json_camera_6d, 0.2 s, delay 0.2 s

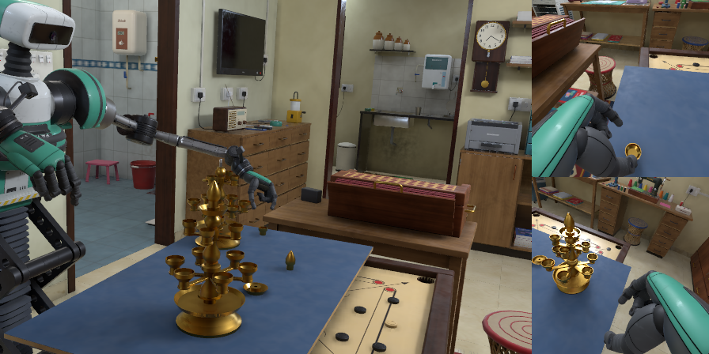R -378 36 976, 8 85 52, 93 12 -35, 28, tips 15 17 124, 15 77 126, 6 43 74, -10 40 66, -21 39 59. L -9 100 1819, 2 91 -41, -99 -3 -12, 30, tips 15 -16 124, 16 -78 125, 7 -44 74, -10 -40 66, -22 -39 60. Base. Camera 581, 6 -98 -20
{"right": {"position": [-0.378, 0.036, 0.976], "rotation": [0.358, -0.512, 0.781, 0.930, 0.120, -0.348], "gripper": 0.028, "thumb": [0.015, 0.017, 0.124], "index": [0.015, 0.077, 0.126], "middle": [0.006, 0.043, 0.074], "ring": [-0.010, 0.040, 0.066], "little": [-0.021, 0.039, 0.059]}, "left": {"position": [-0.009, 0.100, 1.819], "rotation": [0.121, -0.405, -0.906, -0.992, -0.031, -0.118], "gripper": 0.030, "thumb": [0.015, -0.016, 0.124], "index": [0.016, -0.078, 0.125], "middle": [0.007, -0.044, 0.074], "ring": [-0.010, -0.040, 0.066], "little": [-0.022, -0.039, 0.060]}, "base": [0.000, 0.000, 0.000]}

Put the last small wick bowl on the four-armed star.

{"right": {"position": [-0.378, 0.036, 0.975], "rotation": [0.358, -0.512, 0.781, 0.930, 0.120, -0.348], "gripper": 0.028, "thumb": [0.015, 0.017, 0.124], "index": [0.015, 0.077, 0.125], "middle": [0.006, 0.044, 0.073], "ring": [-0.010, 0.040, 0.066], "little": [-0.021, 0.040, 0.059]}, "left": {"position": [-0.012, 0.132, 1.832], "rotation": [0.157, -0.394, -0.906, -0.987, -0.023, -0.161], "gripper": 0.030, "thumb": [0.015, -0.016, 0.124], "index": [0.016, -0.078, 0.125], "middle": [0.007, -0.044, 0.074], "ring": [-0.010, -0.040, 0.066], "little": [-0.021, -0.039, 0.060]}, "base": [0.000, 0.000, 0.000]}
